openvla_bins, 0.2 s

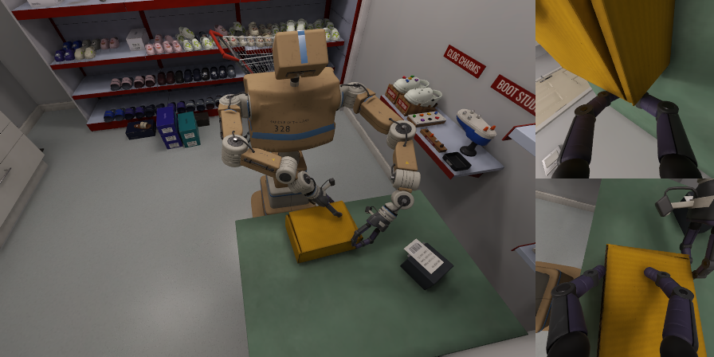R 280 120 1000, 70 45 55, 22 59 -77, 56, tips 0 -36 146, 0 37 146. L 343 253 929, -60 76 27, 77 44 46, 6, tips 0 12 146, 0 -11 147. Base. Camera 961, -2 -65 -76

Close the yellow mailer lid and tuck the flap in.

127 132 136 130 127 128 85 128 128 128 128 131 128 128 128 128 128 128 128 12 128 128 128 128 128 128 128 128 128
